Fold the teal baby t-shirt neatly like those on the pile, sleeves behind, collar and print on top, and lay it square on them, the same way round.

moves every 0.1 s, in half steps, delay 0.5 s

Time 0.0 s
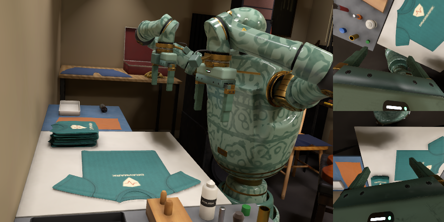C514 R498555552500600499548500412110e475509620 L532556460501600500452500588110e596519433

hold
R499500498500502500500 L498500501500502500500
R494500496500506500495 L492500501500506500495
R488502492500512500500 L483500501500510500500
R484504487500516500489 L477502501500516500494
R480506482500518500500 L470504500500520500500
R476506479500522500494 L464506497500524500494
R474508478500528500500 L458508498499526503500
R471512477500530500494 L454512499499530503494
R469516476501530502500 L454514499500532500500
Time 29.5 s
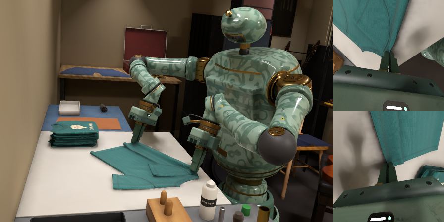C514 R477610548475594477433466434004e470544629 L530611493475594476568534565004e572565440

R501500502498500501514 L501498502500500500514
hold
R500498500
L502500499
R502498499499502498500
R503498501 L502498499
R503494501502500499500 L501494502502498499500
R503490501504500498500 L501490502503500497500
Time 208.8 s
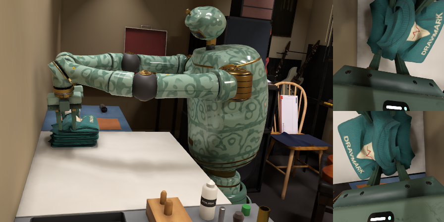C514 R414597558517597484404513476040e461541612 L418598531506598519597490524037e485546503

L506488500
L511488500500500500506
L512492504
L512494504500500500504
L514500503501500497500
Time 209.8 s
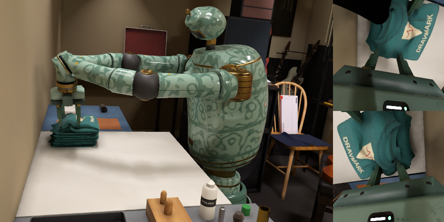C514 R414597558517597484404513476040e461541612 L420593531504598518597492524050e486545498

L501514502
L503512501
L502510499
L500508500
hold
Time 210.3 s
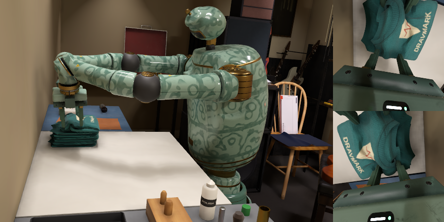C514 R414597558517597484404513476041e461541612 L422595531506598519596490524050e487546497

hold
R497502499 L499506498497500503500
R496502500500502500503 L497506499497500508503
L497506497
R496500500501500502504 L495506498499500503504
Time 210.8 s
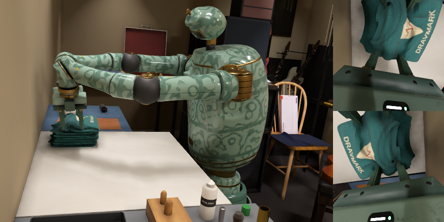C514 R414597558517597484404513476041e461541612 L422598532506598519596489524050e487548497

R495500498 L496504500
R497500497499500503504 L497502499500500500504
R497502499499500503500 L497502499
R496500500499500503503 L496502502498500501503
R497500499
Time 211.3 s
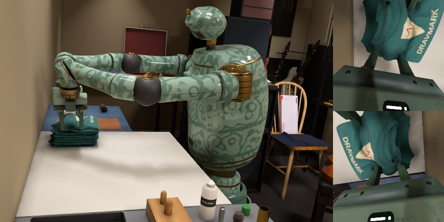C514 R413597558517597484404513476047e461541611 L421598531502598518597494524057e487548496

L499502498501500502500
hold
L500502500
hold
hold
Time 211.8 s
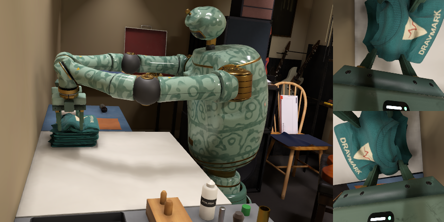C514 R412598557515597483404511476054e461541610 L420598531502598517597494524064e487548497

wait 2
R497500499 L500498500
R497500499502500499504 L500496500
R497500499 L502492499499498503500
R497500499500500500506 L502486499500498504500
R496500500499500503500 L502482499
R497500499499500503504 L503480501502498504500
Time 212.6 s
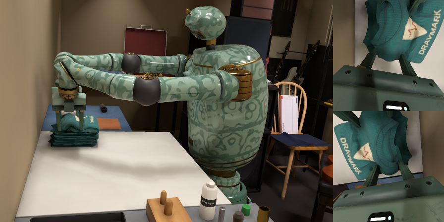C514 R412598557515597483404511476054e462541609 L420598531502598518597494524064e487548496

Re501500493 L504482500502498504500
L506482498502500504497
L508482499502500504500
L512482502502500504497
R500498500 L516484502
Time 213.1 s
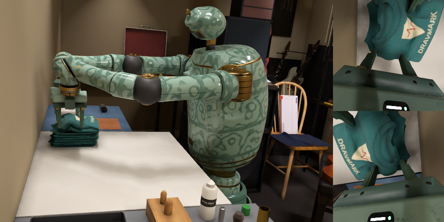C514 R411598557515597483403511476066e464542605 L420595531499598518597496526064e488547494

L516486502503500501497
L516492502503500503500e511494478
Re501502497 L517496504502500504494
L519500505500500504500
L520502507500500504496
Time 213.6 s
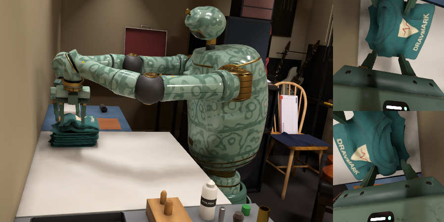C514 R411598557515597483403511476066e464542604 L423591531496598519597499526060e490546489

L518504506499500503500
L512506504499500503500
L505510502
L501512502
L500514500497500499500
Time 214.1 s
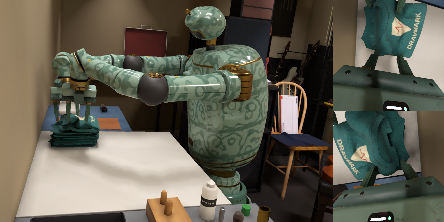C514 R411598557515597483403511476066e464542604 L427590532493598520597502526047e492545485

L498516501497500497504
L498518501497500497500
L498516501497500497503
L498512501
L499510503
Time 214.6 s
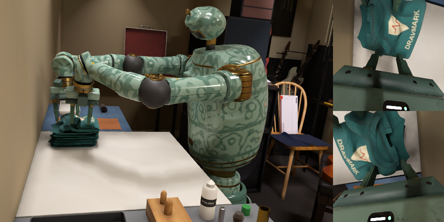C514 R411598557515597483403511476066e464542604 L428593533491598519596504526047e493547483

L500506500499500498500
hold
L500500500
hold
hold
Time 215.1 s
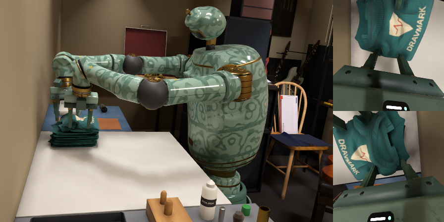C514 R411598557515597483403511476066e464542604 L428597533493598517597502526053e492548485

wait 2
L500502500499500503500
L497504499498500505503
L497504499499500503500
L497502499501500497506
L496500500
L496500500501500497504
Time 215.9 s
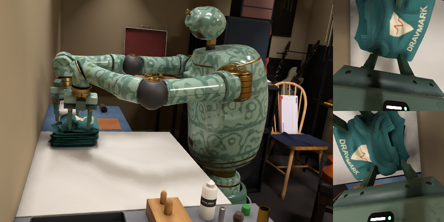C514 R411598557515597483403511476066e464542604 L427597533494598517597502526053e492548485

L496500500501500497500
L497502499500500496504
L496500500
L496500500499500498504
hold
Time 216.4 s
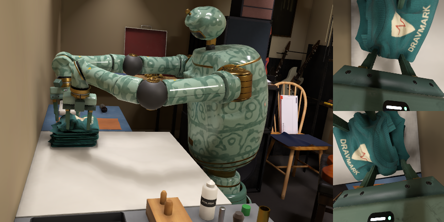C514 R411598557515597483403511476066e464542604 L426597532494598517597501526064e492549486

L497502499501500497504
L496502500
L496500500500500500504
L496500500500500500500
L496500500500500500505
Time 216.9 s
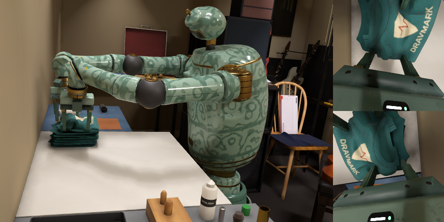C514 R411598557515597483403511476066e464542604 L425598532497598517597499526072e490548488

L497500499
L497500499499500498504
L496500500
L496500500500500500504
L497500499500500500500
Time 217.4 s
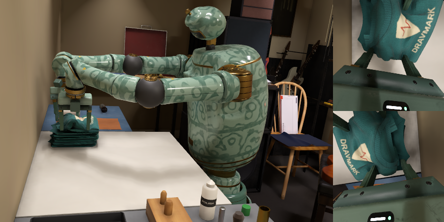C514 R411598557515597483403511476066e464542604 L424598532498598518597497526085e490548490

L497500499500500500503
hold
L500500500
hold
hold
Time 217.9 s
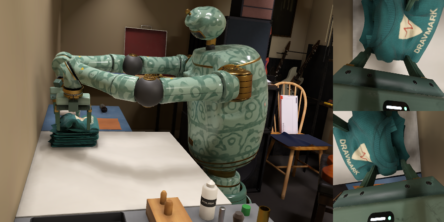C514 R411598557515597483403511476066e464542604 L423598532499598518597496526093e489548492

hold
Re504502494 L500498500
R500498500 L500496500
R500496500 L500494500
R500494500e493494520 L502494499
R500492500501500502500e486490534 L502490499
R501492502499500503500e484490535 L502488499501498502503
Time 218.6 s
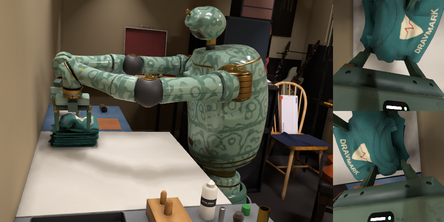C514 R411598557515597483403511476066e465542603 L422598531499598518597496526096e489548492

R503488501e489490531 L503486501
R505488502499500503500e489490531 L504486498503500501500
R503486501500498504500e489490531 L504486498503500501500
R501484502498498505500e489490531 L504484498503500503500
R503484501498500505500 L504484498
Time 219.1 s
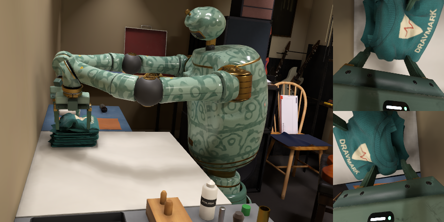C514 R410596557514598483403509476066e462540608 L422596531499598518596496526096e489547491

R503482501499500507503 L505482496502500504503
R503482501499500507500 L506484493503500503500
R503482501499500507500 L507482491504502505500
R503480503497498508500 L510482487504504505500
R505478502497498510500 L513480484505504507500
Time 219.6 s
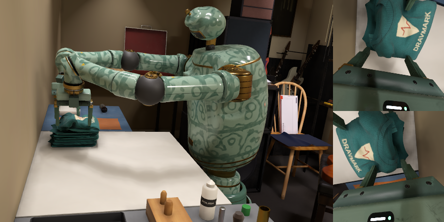C514 R411593557510598482403505475066e459538616 L423593531497598520596498526099e490546489

R504478500498496512500 L514482481507504506500
R504482498498496512500 L515482479507504506503
R502488499499494509500 L516484481506506504500
R502490499501492508500 L516488481506506504500
R499492498505486511500 L518490480506506504500
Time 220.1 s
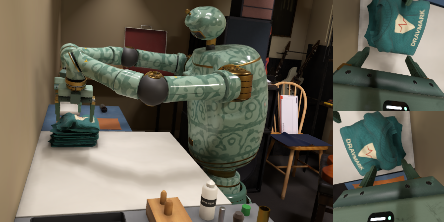C514 R411588558502598480403497475069e457535623 L425588528493597523597501524102e493545483

R500492494505482511500 L520488481506508504500
R503492490506476510500 L522488480505508502500
R503494492509472511503 L524490479507508501503
R503494490510468513500 L526492479507508501500
R502494488509466511500 L528492480505510502500
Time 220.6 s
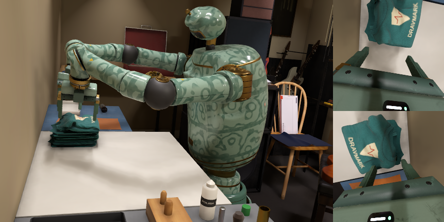C514 R411585557495598480405489469069e457533627 L428585523490595529598504520105e497546477

R503494490509466511500 L528490480505510502500
R503496490508466510500 L527490480505510502500
R502496488509468507500 L529494482505512502500
R502498488509468507500 L529494482507512501500
R503498490509470505500 L527494482507512501500
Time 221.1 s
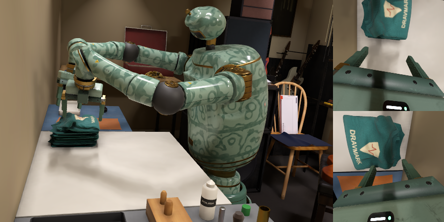C514 R411583554488598485420482443072e458530623 L435582517490593535599506512108e505548468

R503498492508470503500 L528494484505510502500
R503498492508472503500 L529496486505510502500
R503500490508472503500 L527498487504512500500
R501500491508470503500 L527498487504512500500
R501500491508470503500 L526498489503512501500
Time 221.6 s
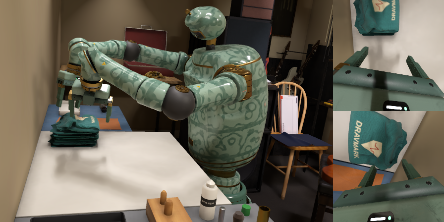C514 R412583551485598489442482421072e460528619 L442580512492591542600508503108e511549462

R501498493506470504500 L526498489504512500500
R503500490506470504500 L526500489504512500500
R501502491508470503500 L529500490504512498500
R501502491508470503500 L529498492504512498500
R501502491507470501500 L527498493504514498500
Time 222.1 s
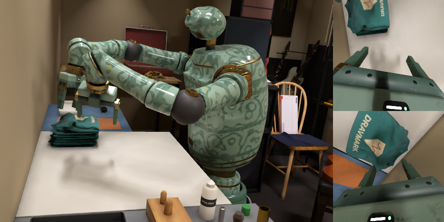C514 R412583549485599492466487407072e461528614 L449580509495589546599509493108e517550458

R501502493507470501500 L527500493504514498500
R501502493505470502500 L527500493504512498500
R501502493506472504500 L526500496504512498500
R501502493505476502500 L523498497504510498500
R500502494505480502500 L518498497504510498503
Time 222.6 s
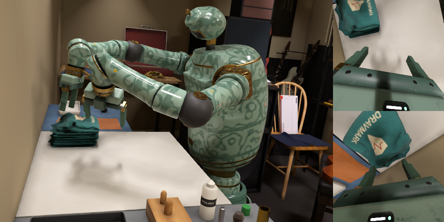C514 R412584547484599494494493400072e463528609 L456580506501587550598509482108e522551455

R500502494503482501500 L516500498502508499500
R500500496503484501500 L515500500501506497500
R501500497503488501500 L511500500501506497500
R502500499503492501500 L508498499
R500500500 L504498500500502500500
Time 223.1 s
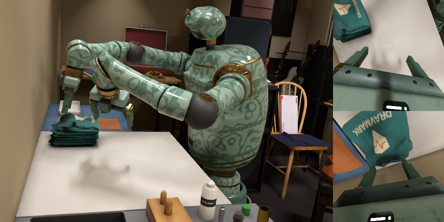C514 R412585545484599495518498402072e464529606 L463580505507585552596509472110e525551453

L503498501
hold
hold
hold
hold
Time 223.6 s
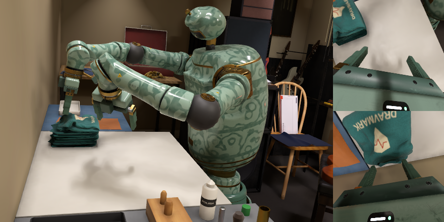C514 R412585544483599495528500404072e465530604 L465580504510584553594508468110e526551453

R503498501
R503496501
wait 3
R499502498498500501497
R497504497499502503494
R494506496499504503500
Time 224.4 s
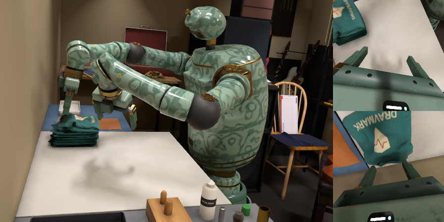C514 R412585544483598495528500404072e465529605 L465580505510584552594508468110e526551453

R493508494499504503494
R492510492497504503500
R492512492497504503496
R493512494
R494512496501502502500
R497514499
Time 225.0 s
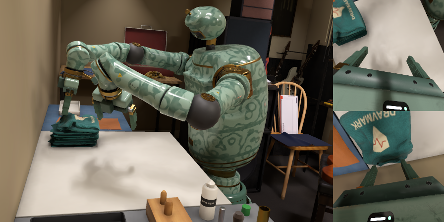C514 R411586543482598495526500403060e466531603 L465580505510584552594508468110e526551453

R499514498
R498514501498500501500
R498514501
R498514501
R499514498
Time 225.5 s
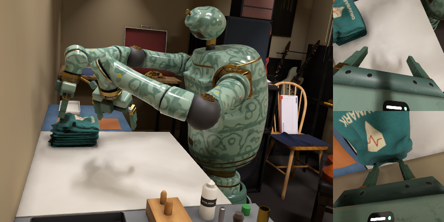C514 R409589542480598494523499403056e467533600 L465580505510585552594508468110e526551453

R499514498
R498514501
R498510501
R500506500
R500502500
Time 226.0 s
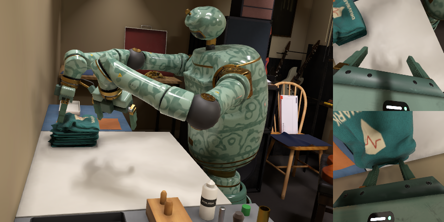C514 R409594541480598494523499403056e467537600 L465580505510585552594508468110e526551453

hold
hold
R502500499
hold
hold
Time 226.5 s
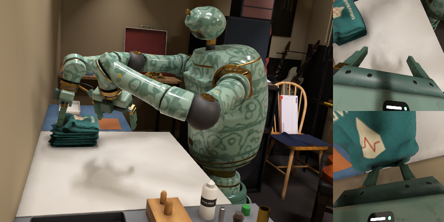C514 R408597541480598494523499403056e467538599 L465580505510584552594508468110e526551453

hold
R501502502
R500502500502502499500
R500502500
R502502499500500500500
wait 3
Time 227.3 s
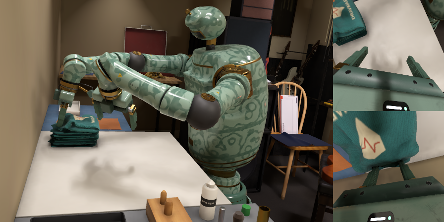C514 R408597541480598494523499403056e468539597 L465580505510585552594508468110e526551453

R498502501
R496502500
R496500500499500503500
R497500499
R496500500499500503500
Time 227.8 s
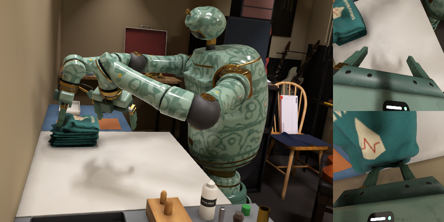C514 R408598541480598494523499403056e468539597 L465580505510585552594508468110e526551453

R495500498499500503500
R495500498
R493500499499500503500
R493500499
R493500499500500504500
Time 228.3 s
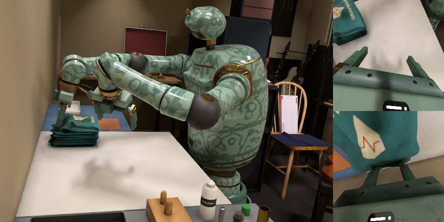C514 R407598541479598494523499403056e469540597 L465580505510585552594508468110e526551453

hold
R496500500
R496500500499500503500
R497500499
hold
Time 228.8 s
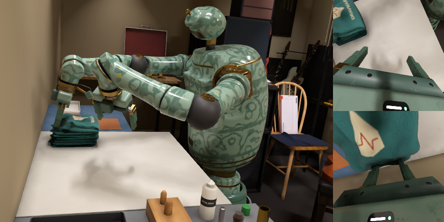C514 R405598540477597493523499403056e470541594 L465580505510584552594508468110e526551453

hold
hold
R500500500
hold
R500502500
